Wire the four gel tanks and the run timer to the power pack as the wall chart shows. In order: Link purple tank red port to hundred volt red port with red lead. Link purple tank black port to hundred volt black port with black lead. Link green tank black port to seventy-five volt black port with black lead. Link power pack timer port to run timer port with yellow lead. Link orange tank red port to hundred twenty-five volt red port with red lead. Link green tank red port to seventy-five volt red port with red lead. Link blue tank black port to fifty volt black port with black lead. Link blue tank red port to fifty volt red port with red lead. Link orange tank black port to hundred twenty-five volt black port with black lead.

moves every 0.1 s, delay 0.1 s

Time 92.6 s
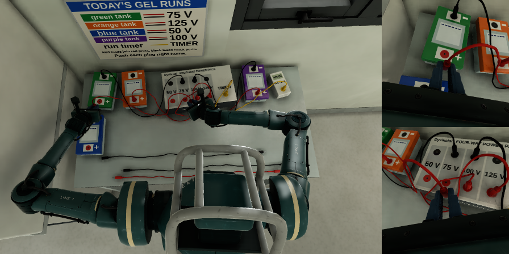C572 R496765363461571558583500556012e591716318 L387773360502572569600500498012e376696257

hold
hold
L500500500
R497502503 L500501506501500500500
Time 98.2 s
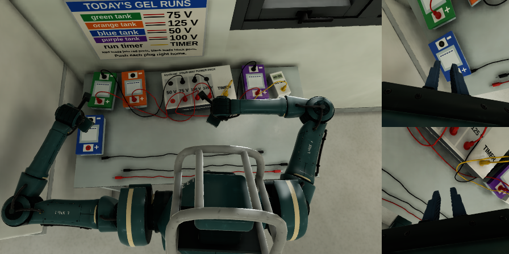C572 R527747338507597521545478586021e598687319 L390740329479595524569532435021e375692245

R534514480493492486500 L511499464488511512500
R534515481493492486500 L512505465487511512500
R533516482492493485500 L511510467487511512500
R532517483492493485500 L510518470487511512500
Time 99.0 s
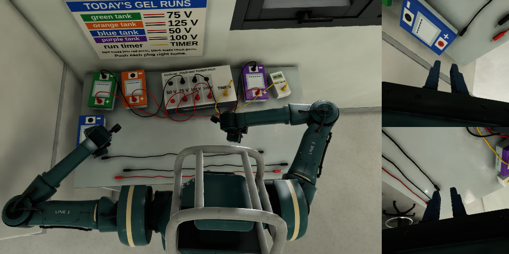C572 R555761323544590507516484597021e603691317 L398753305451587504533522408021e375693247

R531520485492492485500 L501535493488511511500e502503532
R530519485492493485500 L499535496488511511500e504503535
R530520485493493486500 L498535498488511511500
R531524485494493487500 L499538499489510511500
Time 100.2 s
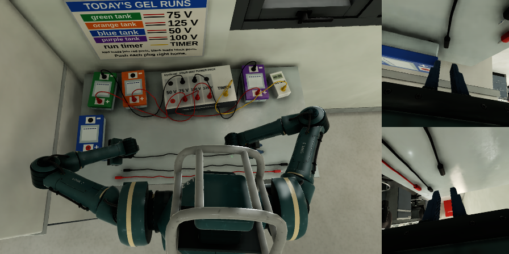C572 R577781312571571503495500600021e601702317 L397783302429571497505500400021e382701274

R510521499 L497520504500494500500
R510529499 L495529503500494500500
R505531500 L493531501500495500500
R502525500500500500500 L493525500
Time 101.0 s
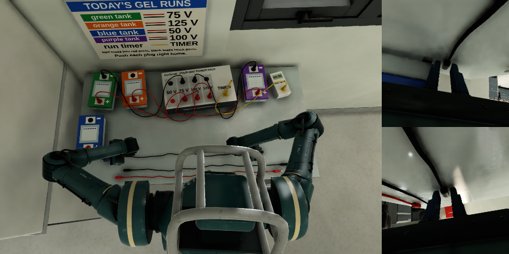C572 R581797312571571503496500600021e600710316 L394797304430571491513500401021e386707280

hold
hold
hold
R499499500
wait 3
R498500500 L496502498
R497501500500500500479 L496503498499500500479
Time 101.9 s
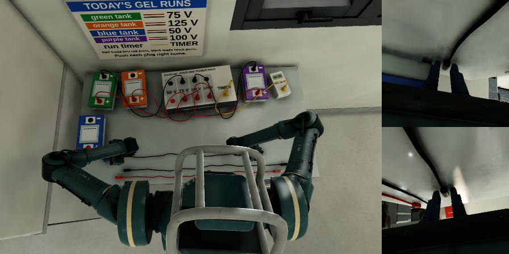C572 R581796312571571503496500600021e600710316 L394797304430571491513501401021e385707280

hold
L496503498499499500500
hold
R498498501 L497501499500499500500
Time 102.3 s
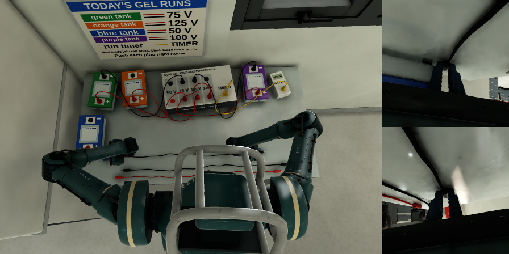C572 R580797312570571503496500600012e599711316 L394798304430571491513500401012e386707280

R495489500500501500500 L499497499
R490478500501502501500 L502492499501498499500
R484465500504504505500 L505486500505495496500
R481456501506506508500 L509481501509493493500
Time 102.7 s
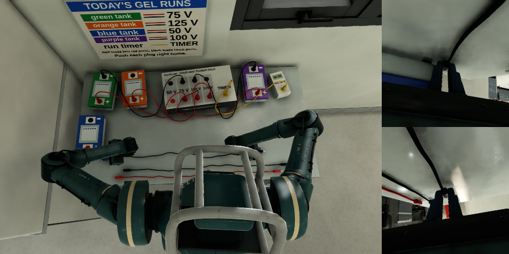C572 R577790312570572503497499600012e600706316 L394796303431572490515501401012e384706278

R478453502507508511500 L510480502511491491500
R476455504508509512500 L509480502512490490500
R473458508508510513500e508474498 L508481502512490490500
R471461511509510513500e503476500 L508481502512490490500
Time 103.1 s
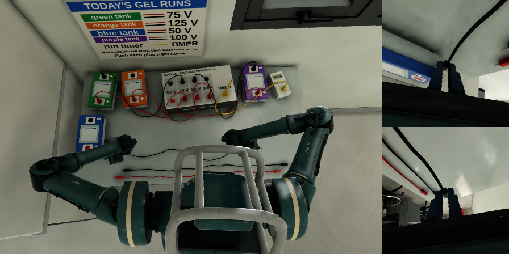C572 R568771313557582504510488599012e605695315 L398787304442582494529514405012e379700268

R468465514509510513500 L508481502512489490500
R466469517509509513500 L507481503512489490500
R464472521508509513500 L506481504512489490500
R463475523508509513500 L505481505513489490500
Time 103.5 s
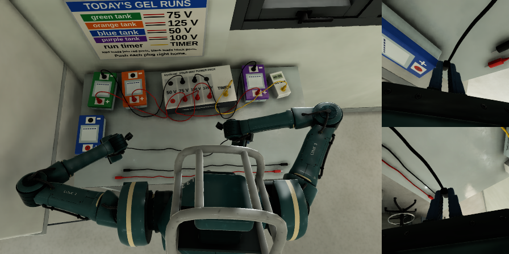C572 R554757319541591509526479594012e604688316 L402779305455590501546524415012e376696257

R462479525509509513500 L503481506513490490500
R461481526509509513500 L501481508512490490500
R461484527509510513500 L498483511512489489500
R461486528509510513500 L495485513513489489500
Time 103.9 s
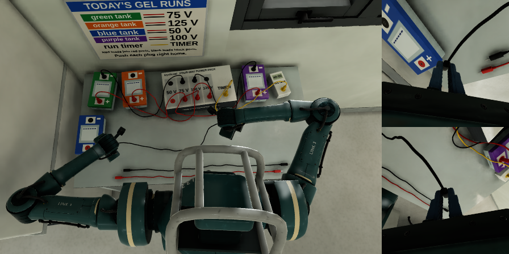C572 R538748329525595515543475587012e598685319 L403771308468594512563530428012e375694246

R461487529509509513500 L491489514513490490500
R461488529509509513500 L489491514512490490500
R461490530509509513500e482498506 L487493515512489490500
R461491530510509513500 L486495515513489490500
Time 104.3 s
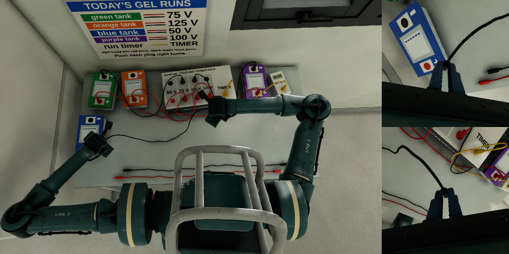C572 R521742341510596525559474576012e590685322 L399767314480595525578531445012e376692236

R460492530510509513500 L485497515513489490500e503502483
R460494530509509514500e487504504 L485498514513489490500e503504484
R460496531509509514500 L485499515513490490500
R461497532509509513500 L485500515513490490500
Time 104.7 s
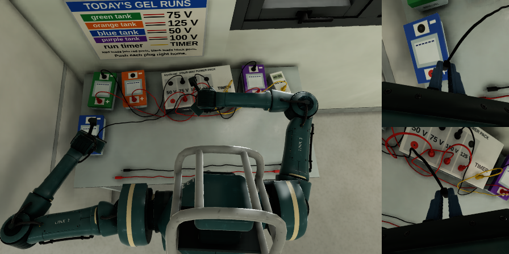C572 R505739354496593537573478564012e581686324 L393765321489591539589527464012e376693230

R461501532510509513500 L484501514512489490500
R461505532510509513500 L484501514512489490500
R463511531509510513500 L485502514513490490500
R466517531509510513500 L485503514513490490500
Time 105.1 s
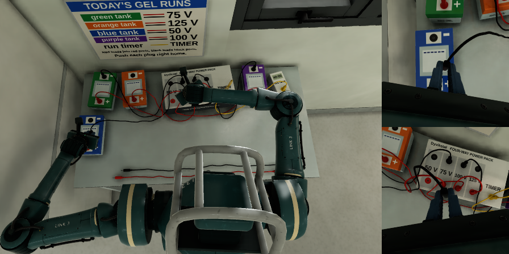C572 R488740367485585550585485551012e569691325 L387766327495584554597517482012e377694228

R472528529510509514500 L485505514513489490500
R478537525510508513500 L486506514512489490500
R485545520508507511500 L489510513510492492500
R490546516506505508500 L491513511508494494500
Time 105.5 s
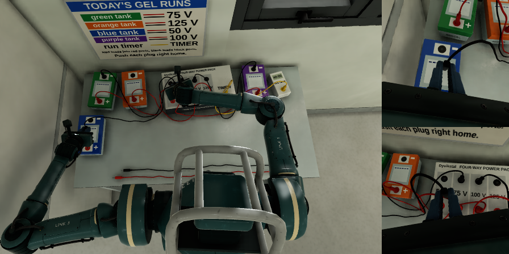C572 R477752379478575563593496538012e561703324 L381768333497574567600504500012e377694229

R495538511503503504500 L495512508505496497500
R497526506 L498509504
R499513503501500500500
hold
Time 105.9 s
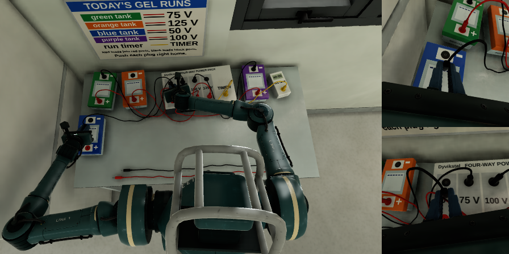C572 R475766383476571566594500534012e557711323 L379773335497570571600500504012e376695232

hold
L500500500
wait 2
R501500500
R501501500
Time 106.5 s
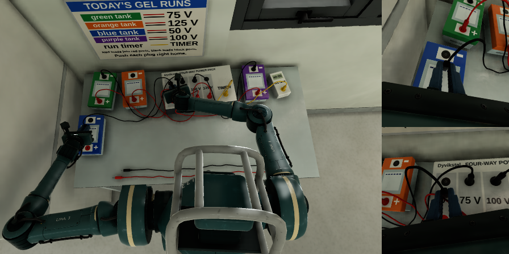C572 R475766383476571567594500534012e558711323 L379773335497570571600500504012e376695232

hold
hold
hold
R497501509500500501500 L500501510
R494503518501500501500 L499503520501500500500
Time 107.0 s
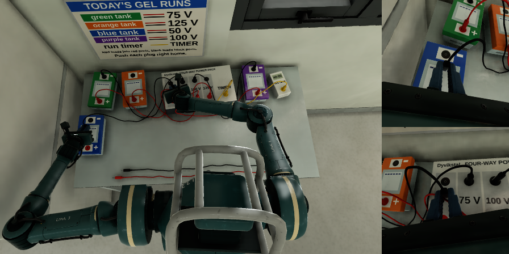C572 R475766384476571567594500534012e557711322 L379773336497570571600500504012e376695234

R492504522 L499504525
R493504519 L499505522501500500500
R495503514501500501500 L500505516
R497504509 L500505510
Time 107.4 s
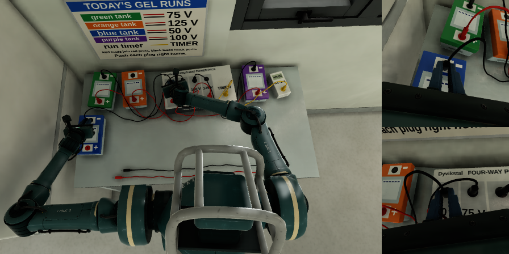C572 R472768393476570567594500534012e550712321 L379775346497569572600500504012e375695244

R498504504 L499506505
R499505501 L500506502
R500506500 L500506500
R500506501 L500508499
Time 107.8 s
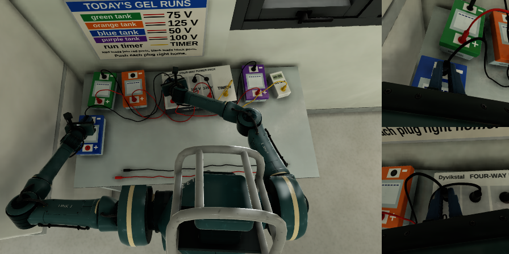C572 R471770394475569568594501534012e548714320 L379776347497569573600500504012e375695246

R499505501 L500509499
R499504500
hold
hold
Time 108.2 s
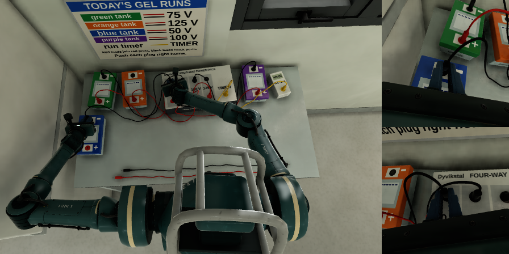C572 R471770394475569568594501534012e548714320 L379776347497568573600500504012e375695246

L500504500
L500500500
L500499499
L500499498
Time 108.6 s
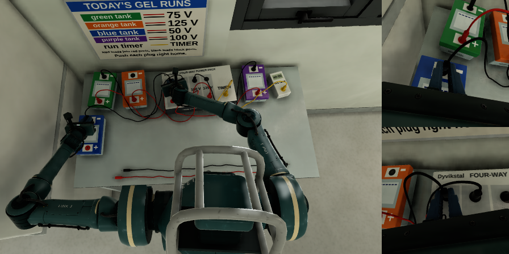C572 R471770394475569568594500534012e548714320 L379776347497569572600500504012e375695246

L500500499
L500503499
L500505500
L499504500
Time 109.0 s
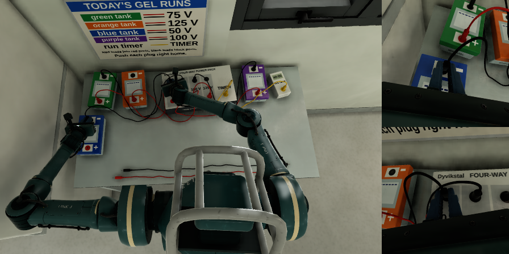C572 R471770394475569568594500534012e548714320 L378777346497569572600500504012e375695246

L500503501
hold
hold
R500505500 L500505500
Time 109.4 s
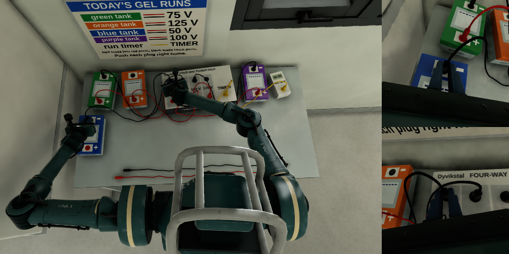C572 R471770394475569568594500534012e548714320 L378777346497569572600500504012e375695246

R500507500 L500508500
R500511499 L500511500
R500512499 L500512500
R500515499 L500515500
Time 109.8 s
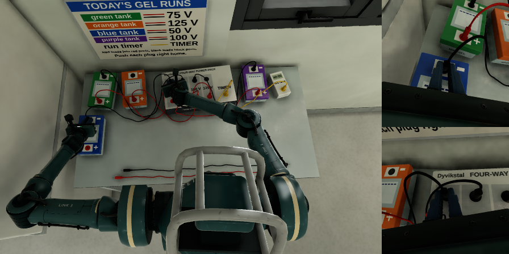C572 R472772394475568569594501534012e548715319 L379779346497568573600500504012e375695247

R500517499 L500517500
R500516499 L500515500
R500512499 L500512499
R500506499 L500506499
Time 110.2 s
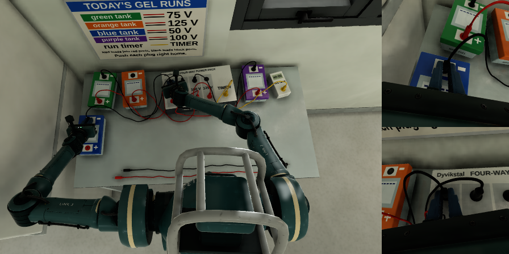C572 R471773394475567569594500534012e548716319 L378780346497568574600500504012e375695248

R500500500e499493502 L500500500
R500499500e499494501 L500498500
hold
R500498499
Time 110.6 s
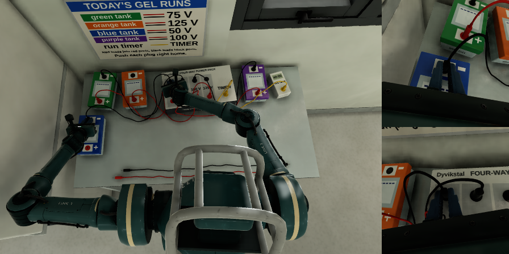C572 R471773394475569568594500534012e548714319 L378780346497570572600500504012e375695248

hold
hold
R500498499500500500510 L500498499501500500510
R500498499500500500509 L500498499501500500509
hold
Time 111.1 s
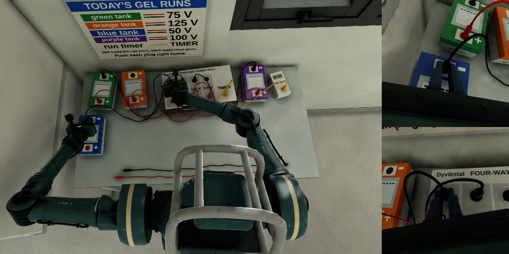C572 R471772393475569568594501534021e548714319 L378779346497569572600500504021e375695247

hold
R501500500
R502491495500500499500 L500495497499500501500
R505480488499499498500 L500489493498501502500
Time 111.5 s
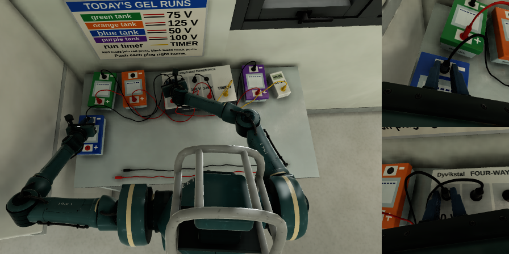C572 R472772393475570568594500534021e549713320 L378779346497569572600500504021e375695247

R508469480497497496500 L500483488496504504500
R510463476495495493500 L501480485493506506500
R513461472493493490500 L502478484491509508500
R516462469491491488500 L503478483489511509500
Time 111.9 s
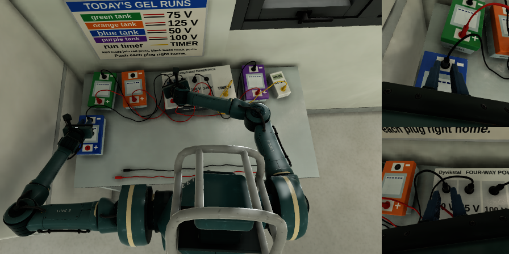C572 R475758385477574563592495539021e558704324 L378772341496574567600507498021e375694238

R522466466491491487500 L503478481487512510500
R527472463491491486500 L503478481487512511500
R533480462490491486500 L504479480488512511500
R537487461490490486500 L505481479488511511500
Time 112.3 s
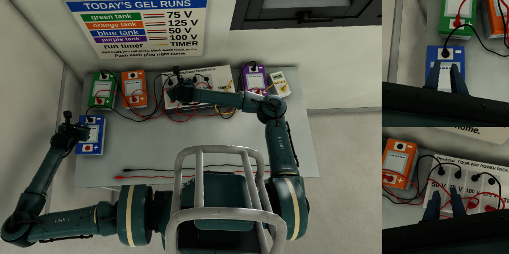C572 R487745368486586549583483553021e568693325 L380761332494585553595521476021e376694231

R541495462490490486500 L507483477487511511500
R543500462490491486500 L509487475487511511500
R544505463490491486500e526488496 L512492474488512511500
R544508464490491486500e527491495 L513497474488512511500
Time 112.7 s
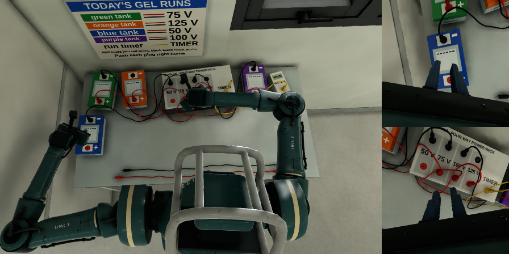C572 R502743354496592538572476565021e580688324 L383756323488591540586529459021e377693227

R544510465490491486500 L515501475487511511500
R545512465490491486500 L516505476487511511500
R545513466490490486500 L517507478488511511500
R545514467490490486500 L516509479488511511500
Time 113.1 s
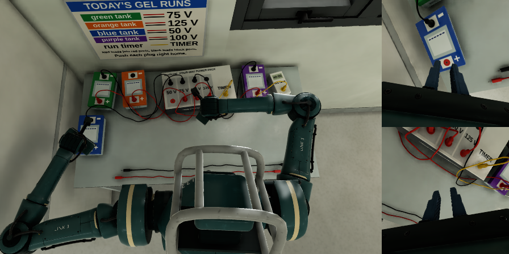C572 R520748340510596526558473577021e591687322 L389756313479594527573534440021e377692228

R545515467490491486500 L516510481487511511500
R545515467490491486500 L516511483487511511500
R545515468490491487500 L517512486488511511500
R545516468490491487500 L516513487488511511500
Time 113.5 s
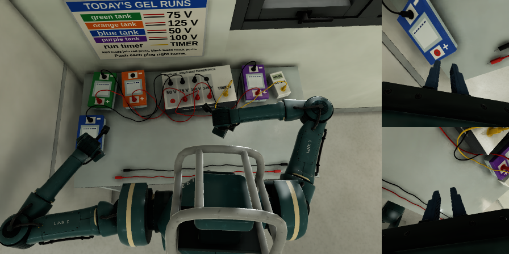C572 R541754325528595515539475588021e600688318 L397761304465593514554532422021e376692236

R544516468491491486500 L516513488488511511500
R544516469491491486500e515505492 L516513488487511511500
R544517470491491486500e514504493 L516514487487512511500
R544517470490491487500 L516514485488511511500
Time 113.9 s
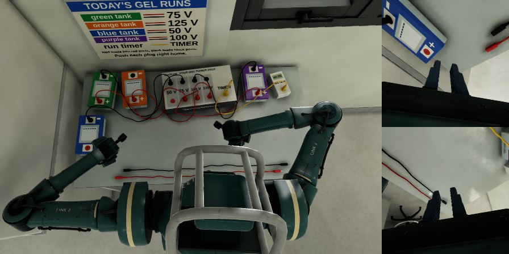C572 R557760314543590508525479595021e607690315 L402766300453588505537525411021e375695250

R543517470490490487500 L516514484488511511500
R543517470491490487500 L516515483488511511500
R543517472491491487500 L515515482488511511500
R543518471491491487500 L515516479488511511500e514520539
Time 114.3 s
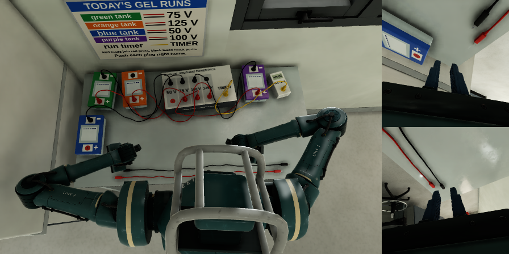C572 R576768301558581504508489599021e613695311 L409772293440580500519514403021e379701266

R542521472493492488500e511514492 L514519476489510510500
R540523473494494491500e512514489 L513521475491508508500
R530522480496497494500e508513491 L509519479495504504500
R516520488e503511496 L505515487498502502500
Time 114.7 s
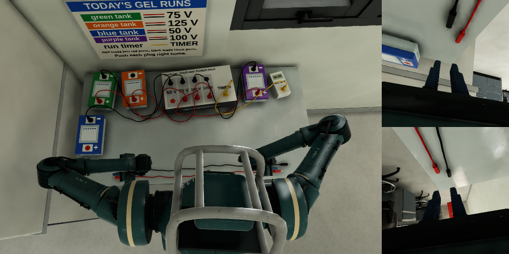C572 R593777290570572502497499600021e617701306 L414780283430571498504501400021e385710278

R506514496 L501509494
hold
hold
hold
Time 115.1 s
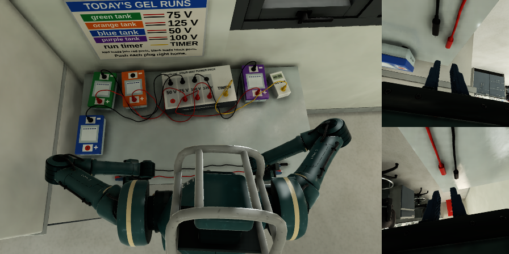C572 R596782288571571502497500600021e617702306 L415783280429570498503500400021e386712278

hold
R505509501 L494510500
R510520501e508511491 L489520499
R510529500e507520489 L490529498
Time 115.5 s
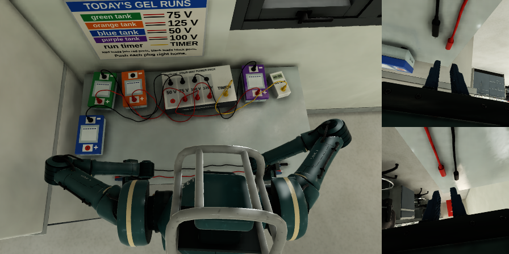C572 R598787288571571502497500600021e619704305 L412788280429570498504500400021e386712277

R506531500e500521494 L494531499499500499500
R502525501e497517497 L498526500
R500516501e499512497 L499517500
R500508500 L501508500
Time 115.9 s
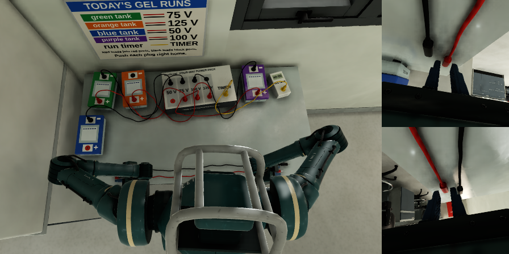C572 R599796289571570502497500600021e618712303 L411797280430571497504499400021e388716278

hold
hold
hold
R501502500 L502501500
R503505500 L503502500
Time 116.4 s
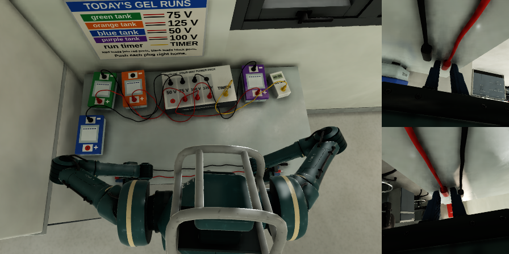C572 R599797289571571502497500600021e618712302 L411798280429571497504500400021e388717279

R503504500
R502503500500500500479 L503502500500500499479
hold
R502503499499500500500
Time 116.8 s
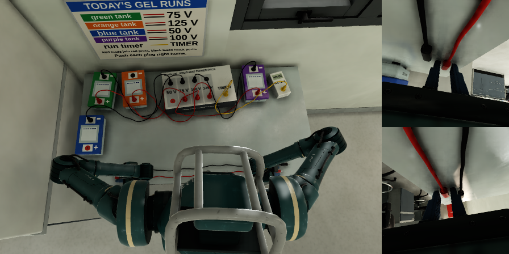C572 R600797289571571503496499600014e618712302 L411798280429570497504500400013e388717279

hold
R502501498 L502500501
R502492500 L502491503
R500479503 L503478506
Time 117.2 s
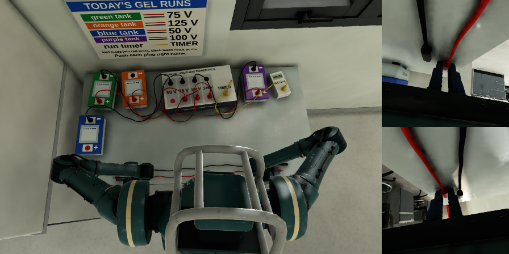C572 R600796289571571503496500600012e619712302 L412797280429571497503499400012e388716279

R496463511 L501463511
R492454517501501501500 L500455517501499499500
R489454524503503505500 L499457522505495496500
R486460527505506510500 L498464525508492493500
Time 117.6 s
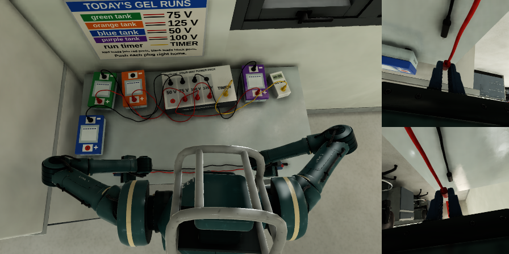C572 R597779295568573503498498600012e624700300 L412780287432573497506502400012e383707275

R483468526507507513500 L496473523510490491500
R481474523507508514500 L495480520511490490500
R478479521507508514500 L494486516512489490500
R474481520508508514500 L493489514512489490500
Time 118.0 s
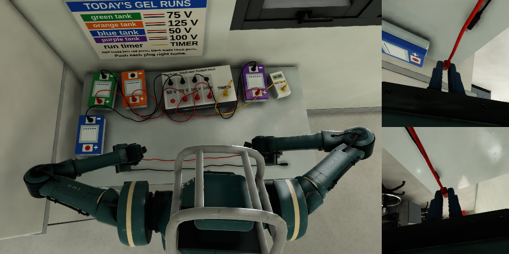C572 R589767305553585503511489599012e629692294 L411771295443582500523515404012e378699265

R470483520508508514500 L492491512512489490500
R467483520507508514500 L490492511512489489500
R464485521507507514500e491490510 L489494509512489489500
R461486521507507514500 L488496508512489489500
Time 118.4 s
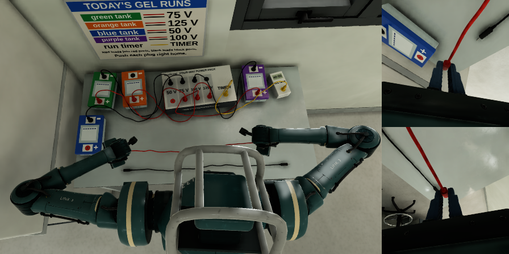C572 R574759315533594509526482595012e628688297 L406767300458590507543527414012e376695251

R457486521508508514500 L488497507512489489500
R454487521508508515500 L487497506512489490500
R452488522507508515500 L487498504512489490500
R451488523507508515500 L487498503512489489500
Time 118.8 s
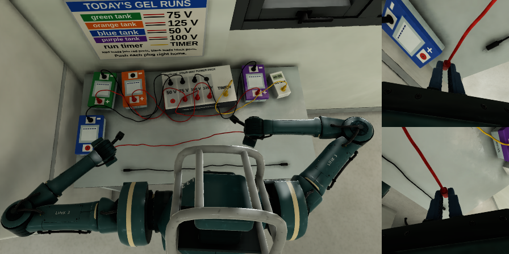C572 R557754322516597516539479590012e621686304 L402766303468594516559532426012e375692237

R449488524507508514500e475497521 L487498502512489489500
R448489524508507514500e473497521 L486498502512489490500e508498465
R447490524508507514500 L486499501512489490500
R447491525508508515500 L487499501512489489500
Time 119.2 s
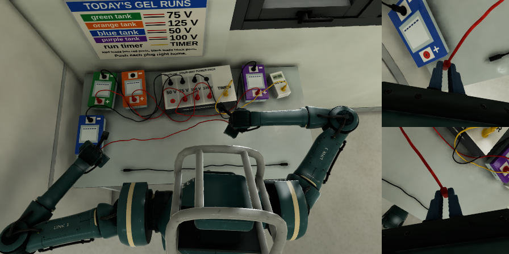C572 R535749332499597525553479582012e610686313 L396766304480594528575533443012e378691223

R447493525507508515500 L487500500511489489500
R449495524508508515500 L487500499511489489500
R451497524508507514500 L488501499512489490500
R454500523508507514500e473510512 L488501499512489490500
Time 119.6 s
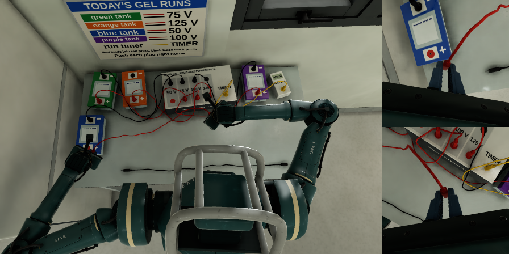C572 R513747342483592536566484573012e598690319 L391766304489591541588528461012e382690212

R457503521508508514500e476512509 L489502498512489489500e511504478
R461506520508508515500e479516507 L489503498512489489500e507505486
R466509518508508515500 L490504498512489490500
R471512517508507514500e492513503 L491504498512489490500e511507483
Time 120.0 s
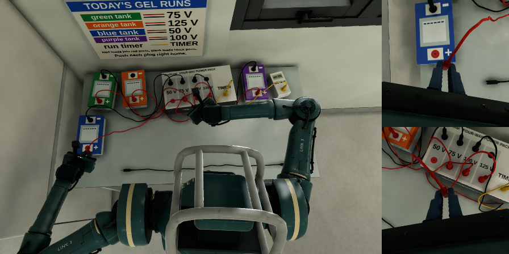C572 R494749352468581549578493563012e588696322 L386767303495583556597517483012e386691204

R475516514507507512500e487526501 L492506497512489489500
R478520514506506510500e487532499 L491507497512489489500
R479528515504505508500e485533498 L490509497511490490500
R479532515503503505500e482526498 L491510498510491492500
